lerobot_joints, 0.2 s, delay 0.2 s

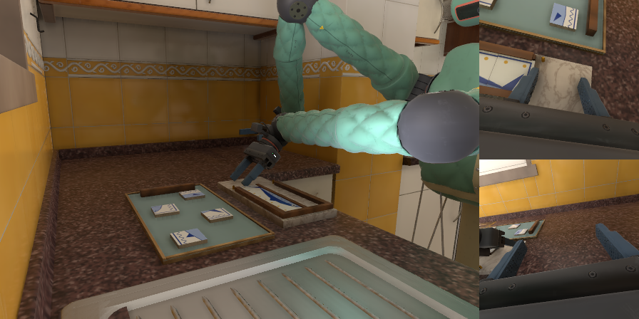R joints 123 1 134 139 -33 -117 22, 586 -508 1039, 99 12 -1, 12 -99 7, 110. L joints 86 2 -96 100 -141 94 101, 739 -272 946, 73 3 -68, 4 -100 0, 63. Torso joints 630. Camera 1121 553 1189, -41 -89 -20, -91 42 0
{"right_j1.pos": 122.7, "right_j2.pos": 1.5, "right_j3.pos": 134.1, "right_j4.pos": 139.1, "right_j5.pos": -32.7, "right_j6.pos": -116.7, "right_j7.pos": 22.2, "right_grip.pos": 100, "left_j1.pos": 86.4, "left_j2.pos": 1.8, "left_j3.pos": -95.7, "left_j4.pos": 99.6, "left_j5.pos": -141.2, "left_j6.pos": 94.2, "left_j7.pos": 101.3, "left_grip.pos": 57, "t1.pos": 630.3}

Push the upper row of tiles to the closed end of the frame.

{"right_j1.pos": 122.7, "right_j2.pos": 1.4, "right_j3.pos": 134.1, "right_j4.pos": 139.1, "right_j5.pos": -32.7, "right_j6.pos": -116.7, "right_j7.pos": 22.2, "right_grip.pos": 100, "left_j1.pos": 87.1, "left_j2.pos": 1.5, "left_j3.pos": -94.8, "left_j4.pos": 99.4, "left_j5.pos": -140.1, "left_j6.pos": 95.1, "left_j7.pos": 100.8, "left_grip.pos": 58, "t1.pos": 630.4}
